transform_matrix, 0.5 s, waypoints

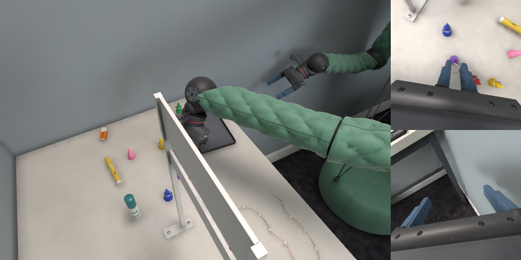R 638 58 740, 78 41 -48, 40 -91 -12, 110. L 895 620 872, 24 40 -88, 87 -50 1, 19. Camera 690 1091 1506, 22 -67 -71, -97 -25 -5
right matrix: 0.484 0.405 0.776 0.638 0.103 -0.907 0.409 0.058 0.869 -0.118 -0.480 0.740; gripper: 0.110
left matrix: 0.436 0.868 0.238 0.895 0.768 -0.496 0.405 0.620 0.470 0.007 -0.883 0.872; gripper: 0.019

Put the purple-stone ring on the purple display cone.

right matrix: 0.483 0.405 0.776 0.638 0.102 -0.907 0.409 0.058 0.870 -0.118 -0.479 0.740
left matrix: 0.435 0.868 0.239 0.905 0.768 -0.496 0.405 0.638 0.470 0.008 -0.883 0.838; gripper: 0.013
